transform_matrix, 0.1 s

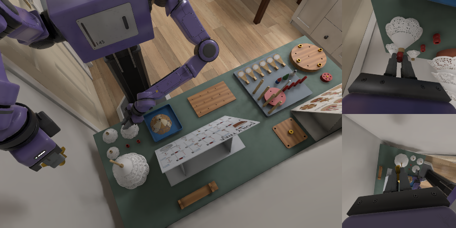R 601 -205 588, 9 -17 -98, -88 -47 0, 10. L 364 -123 79, 4 -70 -71, 100 5 0, 16. Camera 768 14 973, -38 10 -92, 39 92 -6
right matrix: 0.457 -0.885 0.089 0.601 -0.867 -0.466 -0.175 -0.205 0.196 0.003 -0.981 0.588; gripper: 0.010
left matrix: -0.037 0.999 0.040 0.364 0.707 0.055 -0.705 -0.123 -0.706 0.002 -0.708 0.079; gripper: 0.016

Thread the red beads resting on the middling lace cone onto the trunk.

right matrix: 0.457 -0.885 0.089 0.601 -0.868 -0.466 -0.175 -0.205 0.196 0.003 -0.981 0.588; gripper: 0.000
left matrix: -0.044 0.998 0.046 0.367 0.707 0.063 -0.704 -0.123 -0.706 0.002 -0.708 0.102; gripper: 0.000
